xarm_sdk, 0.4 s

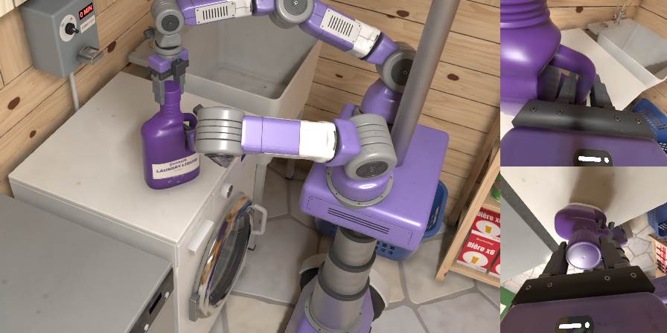R 558 86 300, 0 1 -100, -31 -95 -1, 57. L 523 29 155, 71 -59 -39, -64 -77 0, 28. Camera -48 1140 1206, 24 -68 -69, -92 -39 7
right.set_servo_cartesian([557.6, 86.4, 299.7, -179.6, 0.1, -17.8])
right.set_gripper_position(519)
left.set_servo_cartesian([522.7, 29.3, 155.4, 179.8, -67.2, -39.7])
left.set_gripper_position(257)

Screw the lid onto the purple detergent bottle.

right.set_servo_cartesian([557.1, 87.9, 302.3, -180.0, -0.2, -17.6])
right.set_gripper_position(432)
left.set_servo_cartesian([522.3, 27.6, 154.9, 179.4, -67.1, -39.6])
left.set_gripper_position(0)
